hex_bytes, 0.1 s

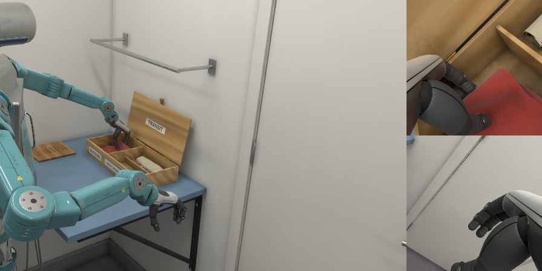R -45 714 1110, 13 99 11, 78 -17 60, 52, tips 15 13 124, 21 80 125, 4 80 125. L -331 831 1929, -13 99 -11, -76 -17 -63, 17, tips 15 -31 124, 21 -63 126, 4 -63 125. Base. Camera 1675, 3 36 93, 100 -9 0

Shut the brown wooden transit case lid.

8008008008008008007518008008008008008008008008008037FB7DA81A7F97FFD34800800800800800800800800800800800800
